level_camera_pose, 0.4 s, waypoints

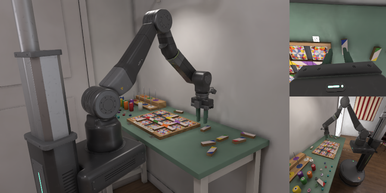R 276 431 1142, -2 100 -1, 63 0 -78, 34. Base. Camera 478, -1 24 97, 100 6 0
R569608536498600499563500422034 B500500500

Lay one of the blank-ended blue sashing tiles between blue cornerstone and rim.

R573609530500600500564500423034
